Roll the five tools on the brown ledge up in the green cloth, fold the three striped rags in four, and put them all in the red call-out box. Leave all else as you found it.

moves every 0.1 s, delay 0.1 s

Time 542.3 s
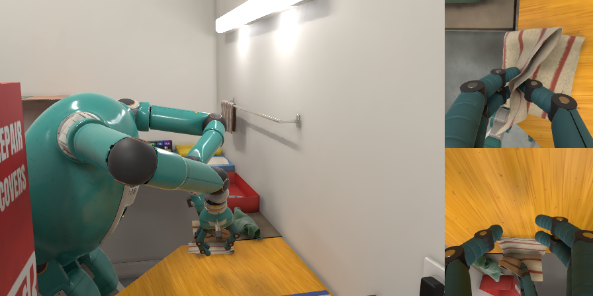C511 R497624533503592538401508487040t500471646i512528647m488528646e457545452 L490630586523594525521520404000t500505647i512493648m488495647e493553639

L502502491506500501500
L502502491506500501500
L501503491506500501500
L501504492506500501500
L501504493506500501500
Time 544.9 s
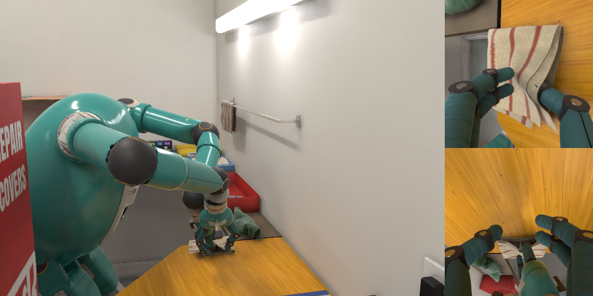C511 R497624533503592538401508486040t500471646i512528647m488528646e457545452 L492637575518580557519554418016t500517645i512484646m488484646e487557608

L500499501499500500500t500501500i500499501m500499500
hold
L500499500
hold
hold
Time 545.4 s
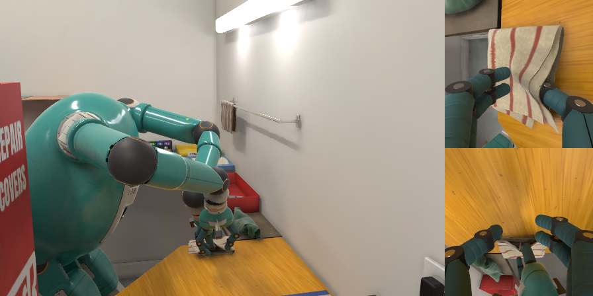C511 R497624533503592538401508487040t500471646i512528647m488528646e457545452 L492637575518581556519553417021t500520646i512482647m488482646e487557608

L500500497499500499500
L501499493498500499500
L501498490497500500500
L502498489496500499500
L502497489495500499500
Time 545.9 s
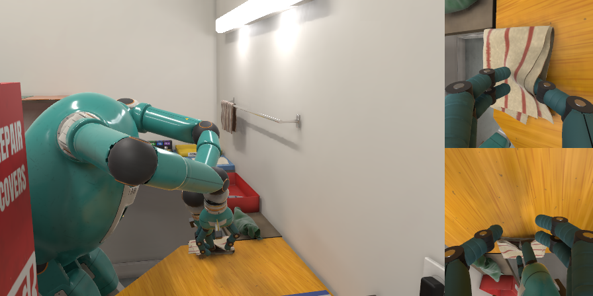C511 R497624533503592538401508487040t500471646i512528647m488528646e457545452 L492636571518583553519550415021t500520646i512482647m488482646e487556608

L501495490495500499500
L501494493495500499500
L501494495495500499500
L501494496495500499500
L501493497495500499500
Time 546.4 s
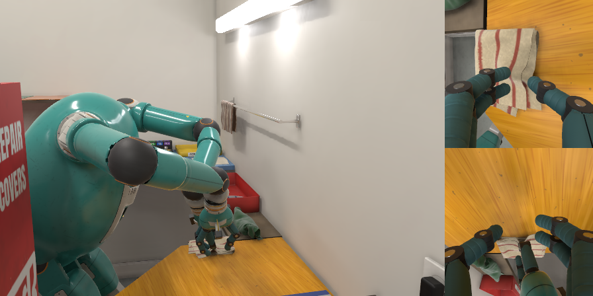C511 R497624533503592538401508486040t500471646i512528647m488528646e457545452 L493633567520587545520541411021t500520646i512482647m488482646e487554608

L500493498495500499500
L500493499495500499500
L500493499495500499500
L500494500495500500500
L500494501494500500500
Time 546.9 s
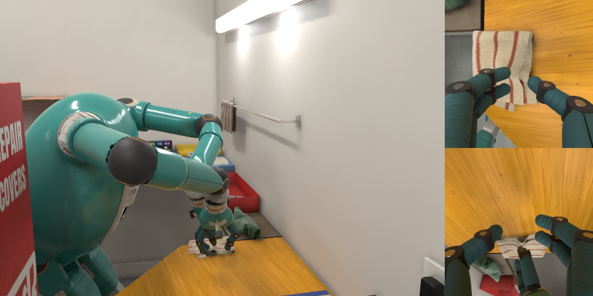C511 R497624533503592538401508486040t500471646i512528647m488528646e457545452 L493630566522591536521532408021t500520646i512482647m488482646e489551613

L500494502494500499500
L500494502495500499500
L499495502495500499500
L499495503495500499500
L499495504495500499500
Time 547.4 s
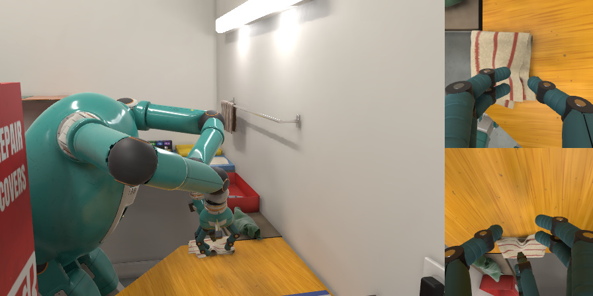C511 R497624533503592538401508487040t500471646i512528647m488528646e457545452 L493627566523593528521523405021t500520645i512482647m488482646e492549620

L499494504495500499500
L499494504495500500500
L499495505495500500500
L499496506495500499500
L499496507496500499500
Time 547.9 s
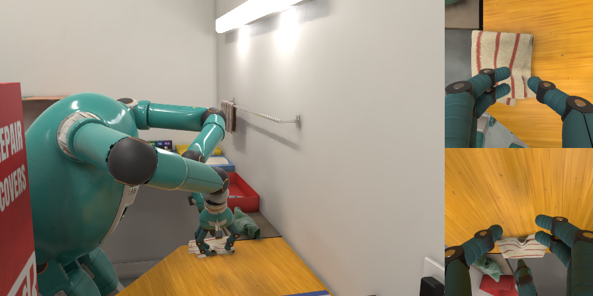C511 R497624533503592538401508487040t500471646i512528647m488528646e457545452 L492624569525595517521512403021t500520646i512482647m488482646e493547627

L499496506496500499500
L499497505497500500500
L499498504498500500500
hold
hold
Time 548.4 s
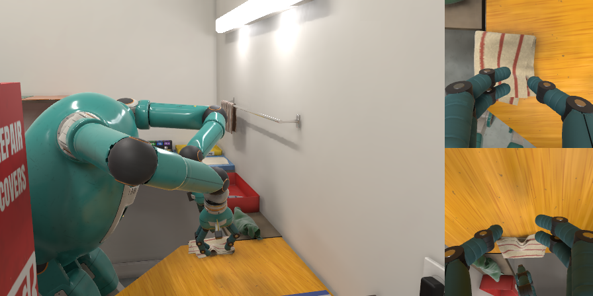C511 R497624533503592538401508487040t500471646i512528647m488528646e457545452 L492622571526596512521506402021t500520646i512482647m488482646e494546634

hold
L500499504497500500500t500508500i500492500m500492500
L499499509493500499500t500517500i500483500m500483500
L498499514490499498500t500523500i500477500m500477500
L497498518488499498500m500482500
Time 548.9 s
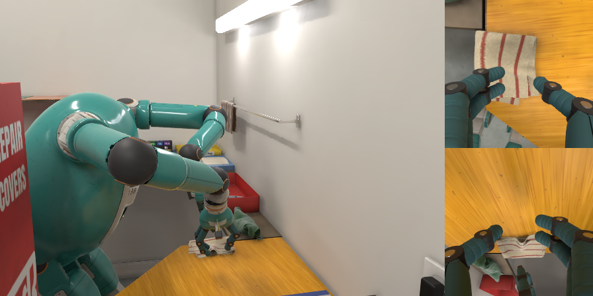C511 R497624533503592538401508486040t500471646i512528647m488528646e457545452 L492622574527596505521499402043t500531646i512471647m488471647e494546638

L497498521485500498500i500490499
L496499523483500498500
L496500523483500497500
L496500522483500497500
L496501522483500497500e474506555
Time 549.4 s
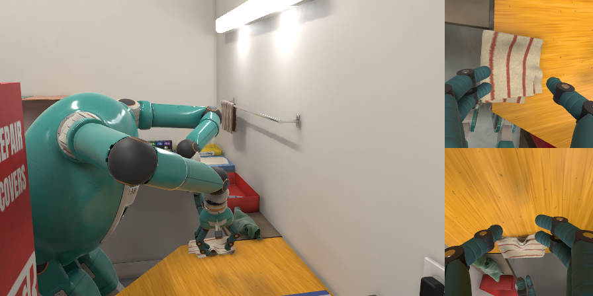C511 R497624533503592538401508487040t500471646i512528647m488528646e457545452 L490621585532592477521470407069t500544646i512458646m488457647e489548665

L496501522483499497500
L496502522483499497500
L496502522483499497500
L495505523483498496500e450515548
L494509523483498496500e444521544
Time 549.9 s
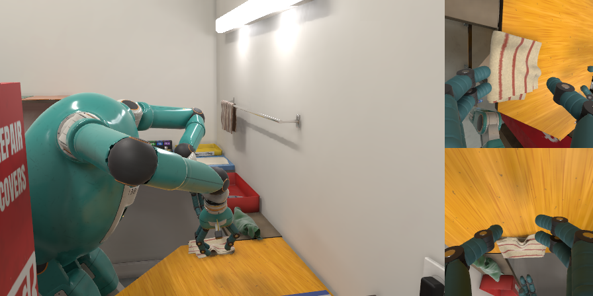C511 R497624533503592538401508487040t500471646i512528647m488528646e457545451 L488621596537578450519441422070t500544646i512457646m488457647e471553694

L494510520485499496500e444524535
L496509516488499496500e448526525
L497508514490498497500e449527519
L496511514489498497500e448528514
L496513515488498497500e447526510
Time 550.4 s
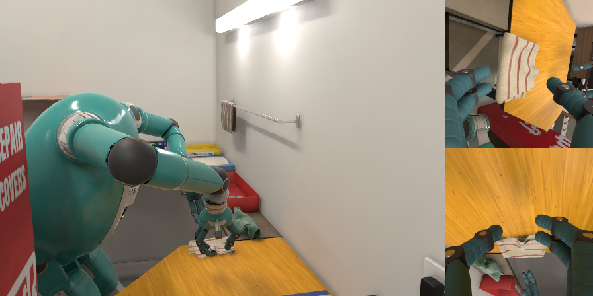C511 R497624533503592538401508487040t500471646i512528647m488528646e457545451 L485626605543562434517423438070t500544646i512457646m488457647e442566711

L496515515487498496500e450524506
L497517514485497496500e454525501
L497520511484497496500
L498522505484498496500
L499524501483499496500
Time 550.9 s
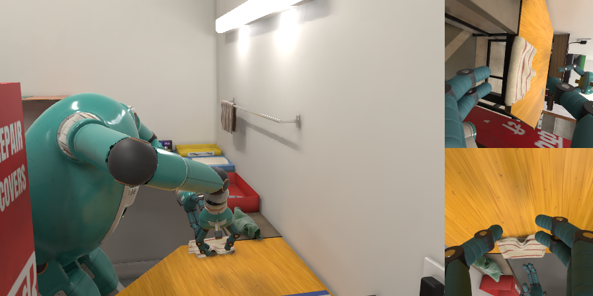C511 R497624533503592538401508487040t500471646i512528647m488528646e457546451 L484634612549539422512409461070t500544646i512457646m488457647e417579713

L500525497484499497500e495526486
L500524495486500497500e504522486
L501519495489500497500e507519487
L500514496493500499500e506514490
L501507497496500500500e504507495
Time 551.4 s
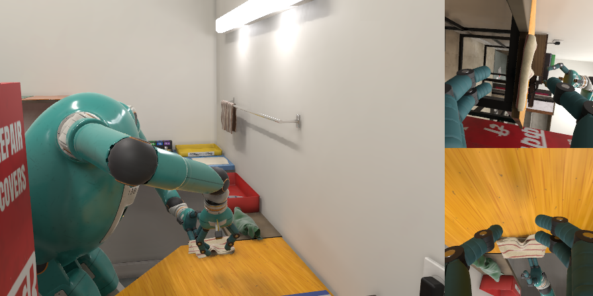C511 R497625533503592538401508486040t500471646i512528647m488528646e458545452 L484646610551516415507401486070t500544646i512457646m488457647e415592706

Le501503498
L500501500
hold
Lt500496500i500504500m500504500
L501500498t500488500i500512500m500512500
L502499496t500488500i500512500m500512500e505499500
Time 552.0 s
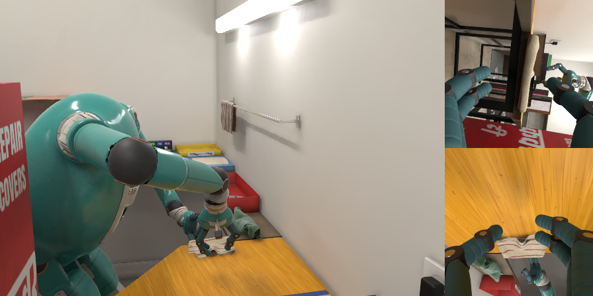C511 R497624533503592538401508486040t500471646i512528647m488528646e458546451 L484647610551514415507401489068t500543646i512458646m488458647e416594705

L503498494t500488500i500512500m500512500e507499500
L504497493t500488500i500512500m500512500e506500499
L503497491501500500500t500495499i500503499m500503499e505502498
L504497490t500497500i500502500m500502500e505503497
L504497490t500497499i500502500m500503500e506504496
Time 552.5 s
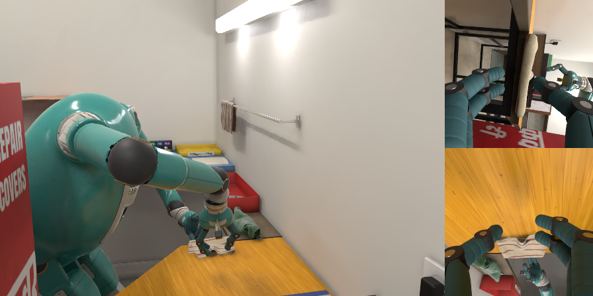C511 R497624533503592538401508486040t500471646i512528647m488528646e457545452 L486646606551514415507401488034t500526646i512475646m488475647e419594704

L504497490t500490498i500508499m500508499e506503496
L504498490t500499500i500501500m500501500e505504496
L504498490t500494499i500505499m500505499e505505496
L503499489t500503501i500499501m500499501e505505495
L502499489i500500501e504505495
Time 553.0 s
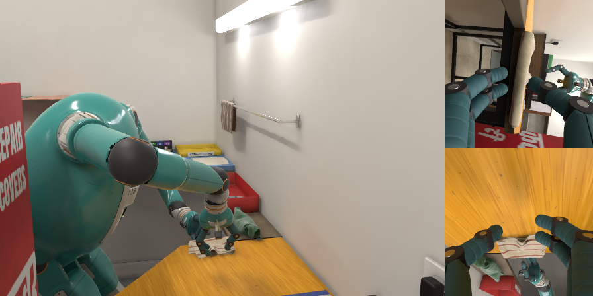C511 R497625533503592538401508486040t500471646i512528647m488528646e458546452 L488645601551514415507401488025t500520645i512478646m488478646e421597702

L502499490e504504495
L502499491e504504496
L502499493e504503497
L501500495e503502498
Le502501499
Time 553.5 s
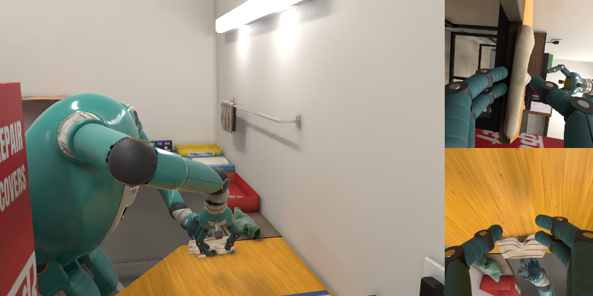C511 R497625533503592538401508486040t500471646i512528647m488528646e458546452 L489644596551514415507401488027t500523645i512478647m488478647e424599700

hold
L500500500
hold
Lt500497501i500505500m500505500
L500499500t500496501m500506500
Lt500495500i500506500m500501499
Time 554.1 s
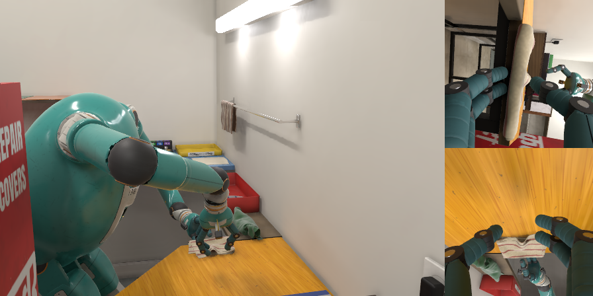C511 R497624533503592538401508486040t500471646i512528647m488528646e457546451 L489644595551514415507401488027t500522645i512479647m488478647e424599699

L500498499t500494500i500506500m500501499
L500497499t500494500i500506500
Lt500494500i500506500
L500498499t500494500i500506500m500503499
L501498499t500494500i500506500m500503499
